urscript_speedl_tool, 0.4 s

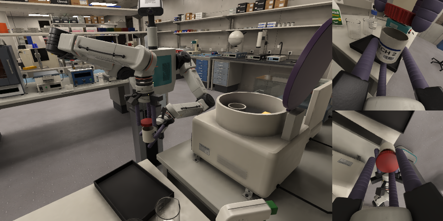R -86 318 648, 0 100 0, -92 0 -38, 57. L -86 400 647, -40 9 -91, -81 -50 31, 60. Camera 531, -1 39 92, 100 3 0

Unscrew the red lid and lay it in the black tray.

speedl(in_tool([-0.003, 0.000, 0.000, 0.00, 0.00, 0.00]), a=5) # right
rq_move(217) # right
speedl(in_tool([0.000, 0.002, -0.002, 0.00, 0.00, 0.00]), a=5) # left
rq_move(143) # left
